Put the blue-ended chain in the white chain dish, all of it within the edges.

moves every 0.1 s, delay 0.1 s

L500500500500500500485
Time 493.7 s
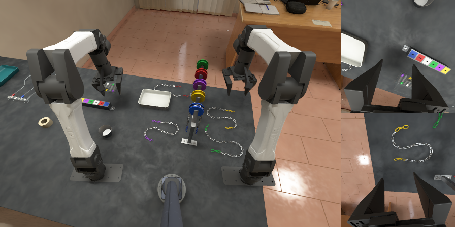C555 R577635369499600497400500503075 L428638372501600498400501503075

L502499499501501499500
L506498497503502498500
L514496492506504496500
L524493487511508493500
L534489482515512489500
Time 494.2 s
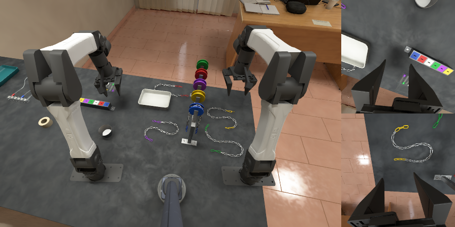C555 R577635369499600497400500503075 L432638371504600502400504506060

L540487479519515487500
L543487478521517485500
L544487476521519485500
L545488476521520485500
L546488475521521484500
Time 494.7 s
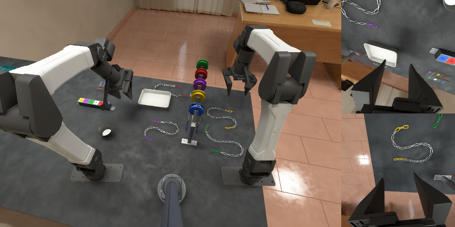C555 R577635369499600497400500503075 L453631360533589531410520539060

L545489475521522484500
L545488475520523484500
L545488474519525484500
L545488474518525485500
L545488473517526485500
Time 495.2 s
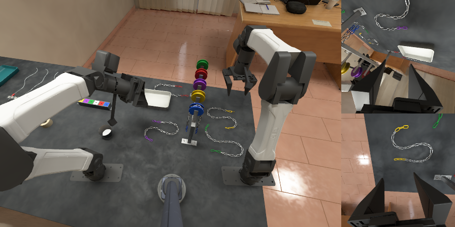C555 R577635369499600497400500503075 L475625349567564537438521576060

L546488473515526486500
L546489474513526486500
L545490474512526487500
L545490473511526487500
L545491474510526488500
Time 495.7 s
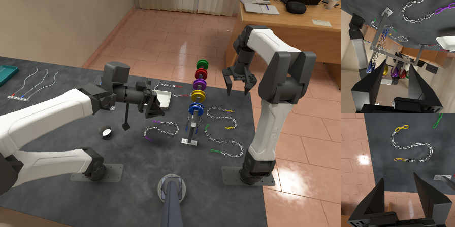C555 R577635369499600497400500503075 L494620338589541518475512596060

L543493477509524489500
L539496480507521491500
L531498485505517493500
L522498490504512495500
L514498495503507497500
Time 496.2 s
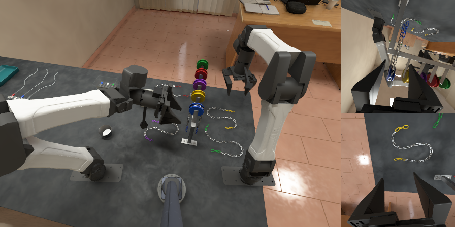C555 R577635369499600497400500503075 L512617329596526490509502600060

hold
hold
L501498500500501499500
hold
L502498499500501499481
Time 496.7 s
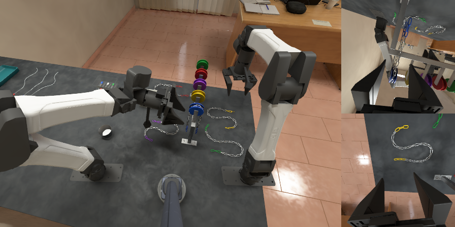C555 R577635369499600497400500503075 L514617328596525487513500599060

L504498499
L507497501500500500474
L510496501
L513496501500500500496
L513497500
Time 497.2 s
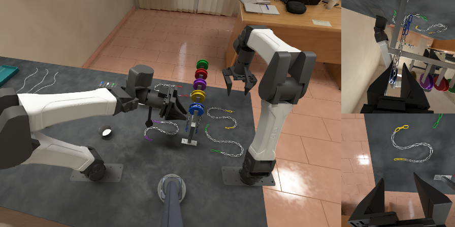C555 R577635369499600497400500503075 L517616328596525487513500599021

L512498499
L508498499
L505498500501500499500
hold
L502498501500500499479
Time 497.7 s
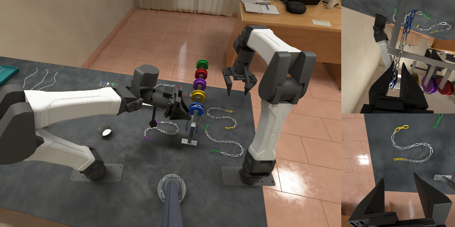C555 R577635369499600497400500503075 L520616328596524487514500599021

L501500501500500500500
hold
hold
hold
hold
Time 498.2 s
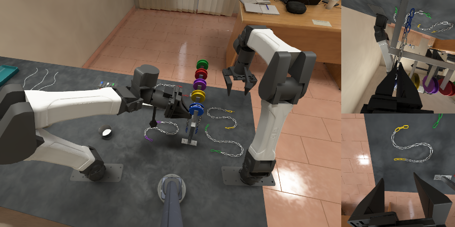C555 R577635369499600497400500503075 L520616327596524486515500599007

L500499503
L496496504500496500500
L490491504500493499500
L483478506501488498500
L480465507501485496500
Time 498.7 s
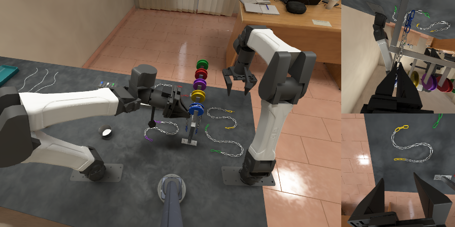C555 R577635369499600497400500503075 L518614328597524491509501600007

L485452506501485494500
L493444504500486493500
L501436504500487493500
L506432500501488492500
L511430498502490492500
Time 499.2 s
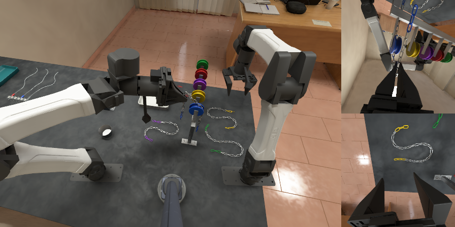C555 R577635369499600497400500503075 L514588331598515515485501599007

L514430497502491492500
L517429497503492492500
L517430497503492492500
L515432498502492492500
L511435499502491492500
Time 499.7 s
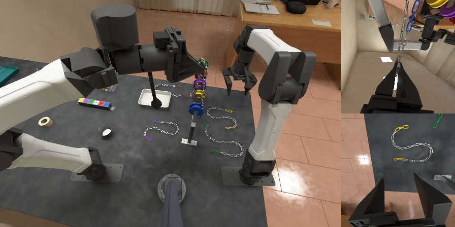C555 R577635369499600497400500503075 L521559329596504527473500596007

L504441501503491492500
L498449504503491492500
L492462509502492494500
L489474515502492495500
L484486520501492497500
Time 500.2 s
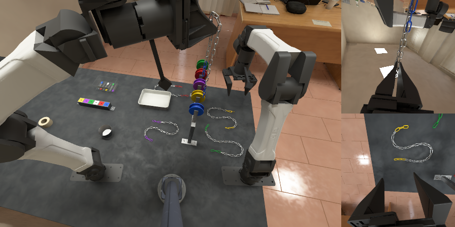C555 R577635369499600497400500503075 L521537332591493541459500591007

L479496529500489499500
L471504537499486501500
L465512541498484503500
L459523547496482505500
L458532550494481507500
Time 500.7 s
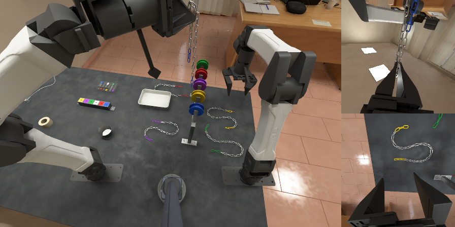C555 R577635369499600497400500503075 L510540348581497558442500581007

L458538551492481508500
L460541548491482509500
L464542543490484509500
L470544537489486508500
L477545529488488508500
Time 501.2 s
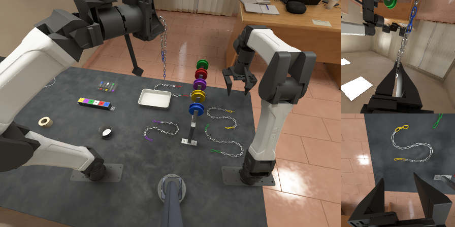C555 R577635369499600497400500503075 L490561371559519579420500560007

L482545523488490508500
L487542516489493507500
L491536511490495505500
L494526506493497504500
L497516504496498502500
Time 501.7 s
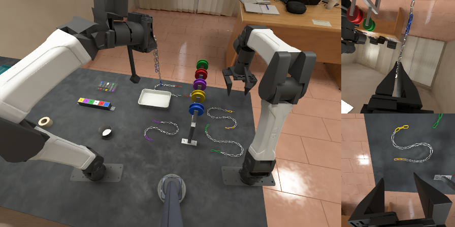C555 R577635369499600497400500503075 L485578378548538579414500551007

L498509502498499501500
hold
hold
L500501502500499500500
hold
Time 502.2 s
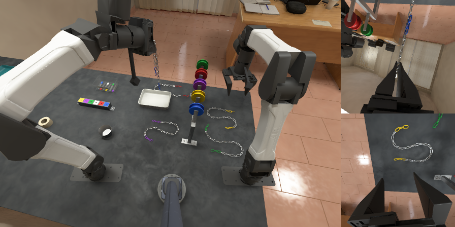C555 R577635369499600497400500503075 L485581378547541578414500551007

hold
hold
hold
hold
hold
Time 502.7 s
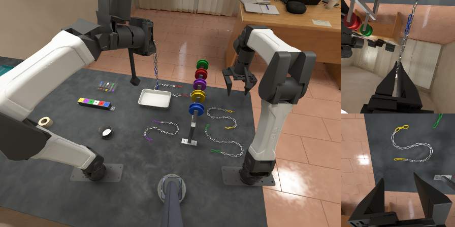C555 R577635369499600497400500503075 L485581378546541579414500551007

hold
hold
hold
hold
hold
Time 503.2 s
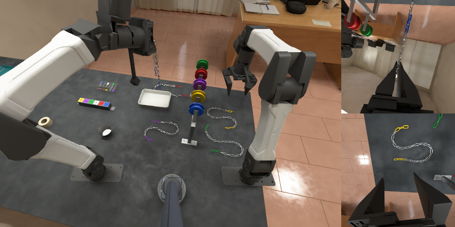C555 R577635369499600497400500503075 L485581378546541579414500551007

hold
hold
hold
hold
hold
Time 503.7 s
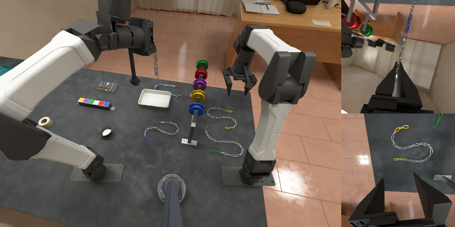C555 R577635369499600497400500503075 L485581378546541579414500551007

hold
hold
hold
hold
hold
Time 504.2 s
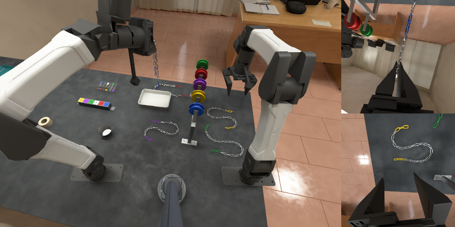C555 R577635369499600497400500503075 L485581378546541579414500551007

hold
hold
hold
hold
hold
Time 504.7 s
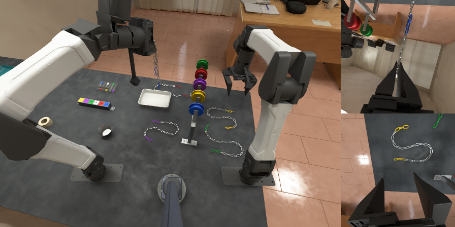C555 R577635369499600497400500503075 L485581378546541579414500551007

hold
hold
hold
hold
L499505501499499500500
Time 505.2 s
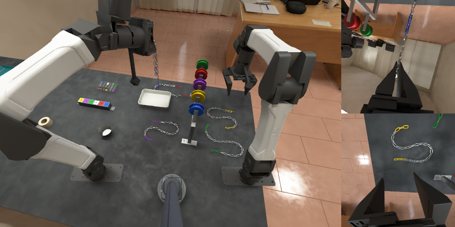C555 R577635369499600497400500503075 L485581378546541579414500551007

L499512501497499501500
L499524500495499503500
L499533499493499505500
L497542499490499506500
L495546500489499506500
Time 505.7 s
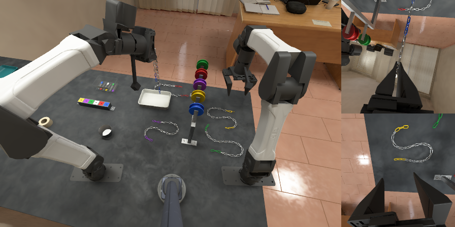C555 R577635369499600497400500503075 L484593378543551575413500550007

L495548499489500506500
L493546499489500506500
L492545500489500506500
L491544501490500506500
L491544501490500506500
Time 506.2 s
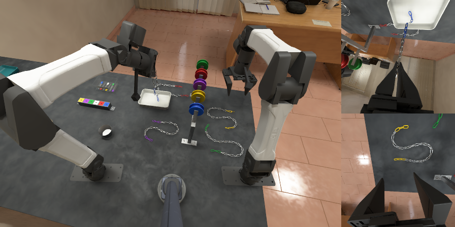C555 R577635369499600497400500503075 L481613377538566565414500550007

L491544502490500505500
L492544503490500505500
L491545503490500506500
L491545502490500506500
L491544502490500506500
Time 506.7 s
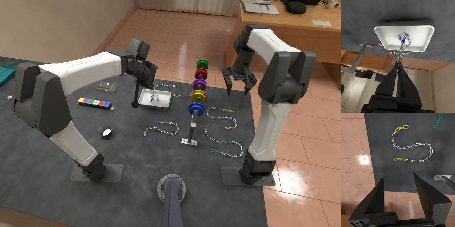C555 R577635369499600497400500503075 L477634378530579553413500550007

L492540502490500505500
L494535502492500504500
L496526503494500503500
L498516503497500502500
L500508503
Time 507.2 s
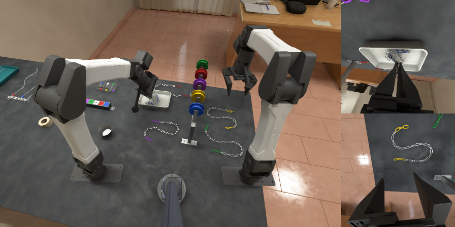C555 R577635369499600497400500503075 L474651378523588541413500550007

L501502503500501500500
hold
hold
hold
L500501501500500500527
hold
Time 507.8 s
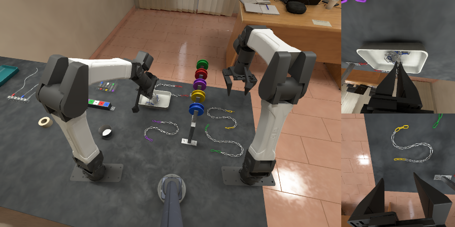C555 R577635369499600497400500503075 L474651379523588541414500550007

hold
hold
L500500501
L500498501
L498493499500500500511
L497483495
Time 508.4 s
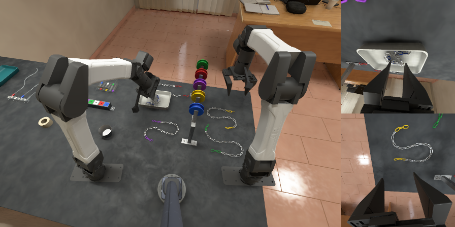C555 R577635369499600497400500503075 L474650379523588541414500550034

L495471491500500499522
L493457490
L492450488501500499515
L492449486
L492457486
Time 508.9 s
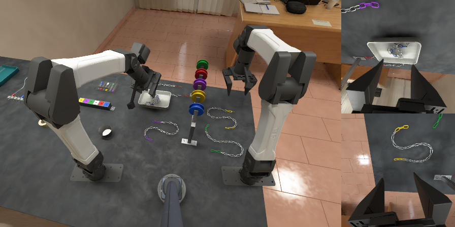C555 R577635369499600497400500503075 L471635374524588541413500550075

L494468489
L496480493
L498489497
hold
hold
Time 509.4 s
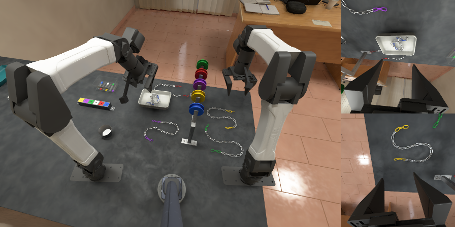C555 R577635369499600497400500503075 L469625370523589540413500550075

hold
hold
hold
hold
hold
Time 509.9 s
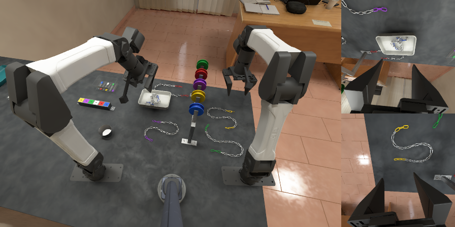C555 R577635369499600497400500503075 L469625370523589540413500550075

hold
hold
hold
hold
hold
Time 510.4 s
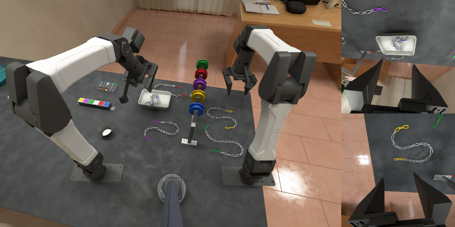C555 R577635369499600497400500503075 L469625370523589540413500550075

done
